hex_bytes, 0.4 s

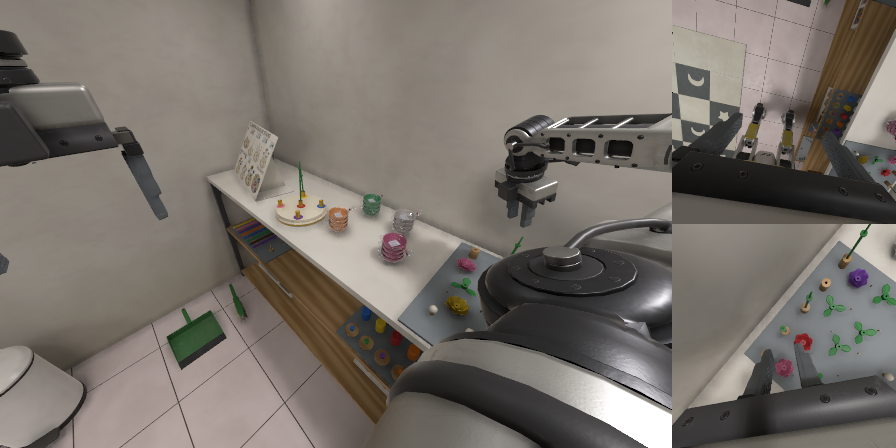R 451 302 461, 38 93 5, 14 -1 -99, 30. L -247 131 179, 0 100 0, 71 0 71, 110. Base. Head -45 35. Camera 504, 0 57 82, 100 0 0

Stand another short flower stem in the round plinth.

97D81C94481A8007B7BB3800800800800800800000800800800800800
